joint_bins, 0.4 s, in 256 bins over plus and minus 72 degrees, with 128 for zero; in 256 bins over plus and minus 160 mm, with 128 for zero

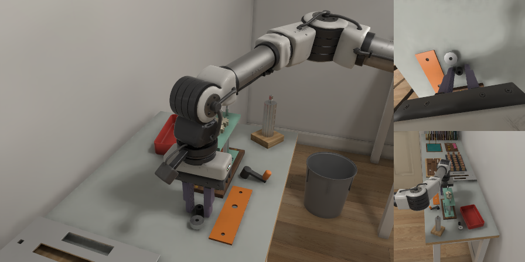R joints 10 100 -96 90 -80 84 -20, 699 317 13, 0 0 -100, 99 16 0, 26. Torso joints 533. Base. Camera 449 726 451, 46 -74 -49, -86 -51 -2

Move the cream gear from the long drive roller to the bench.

130 135 135 127 135 135 125 106 128 128 128 128
